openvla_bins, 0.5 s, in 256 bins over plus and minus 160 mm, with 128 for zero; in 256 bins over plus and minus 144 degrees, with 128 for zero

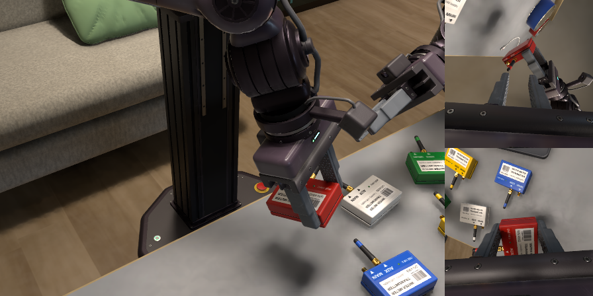R 121 63 611, 37 73 58, -54 67 -50, 54. L 195 -28 676, -73 61 -30, 21 -22 -95, 30. Camera 570, 0 -77 -64

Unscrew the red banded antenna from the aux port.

128 128 128 132 136 135 104 114 140 123 128 127 128 69
